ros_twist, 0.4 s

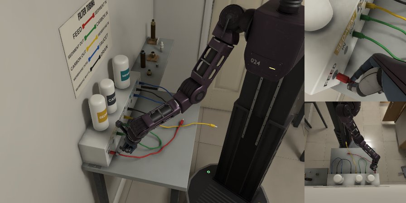R 531 -358 897, 70 -19 -69, -70 -38 -61, 0, tips 13 32 104, 13 47 106, 6 37 58, -8 33 52, -17 33 47. Base. Camera 984 239 1851, -56 -49 -67, -66 75 0

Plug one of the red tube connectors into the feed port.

twist: {linear: {x: 0.019, y: -0.033, z: 0.012}, angular: {x: 0.00, y: 0.00, z: 0.00}}
gripper: {position: 0.000}
thumb: {thumb_x: 0.001, thumb_y: 0.016, thumb_z: -0.006}
index: {index_x: 0.004, index_y: -0.015, index_z: -0.008}
middle: {middle_x: 0.000, middle_y: 0.000, middle_z: -0.006}
ring: {ring_x: 0.000, ring_y: 0.000, ring_z: -0.006}
little: {little_x: -0.001, little_y: 0.000, little_z: -0.005}
cmd_vel: {linear: {x: 0.000, y: 0.001}, angular: {z: 0.002}}
